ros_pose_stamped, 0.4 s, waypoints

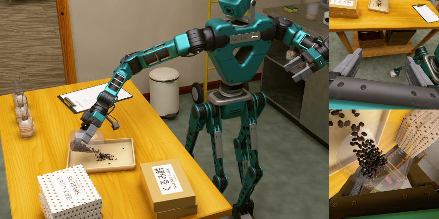R 303 -813 952, 59 -67 -45, 76 29 58, 87. L 432 19 1147, -24 -79 -57, -96 29 0, 94. Camera 1775 -1042 1867, -82 32 -47, 37 93 -1
right_pose: {position: {x: 0.3032, y: -0.8132, z: 0.9515}, orientation: {x: 0.595, y: 0.609, z: -0.037, w: 0.523}}
right_gripper: {position: 0.0866}
left_pose: {position: {x: 0.4319, y: 0.0186, z: 1.1469}, orientation: {x: 0.526, y: -0.712, z: 0.277, w: 0.372}}
left_gripper: {position: 0.0940}

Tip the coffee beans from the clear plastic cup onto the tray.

right_pose: {position: {x: 0.3029, y: -0.8195, z: 0.9535}, orientation: {x: 0.567, y: 0.628, z: -0.058, w: 0.530}}
right_gripper: {position: 0.0807}
left_pose: {position: {x: 0.4318, y: 0.0186, z: 1.1470}, orientation: {x: 0.526, y: -0.713, z: 0.277, w: 0.373}}
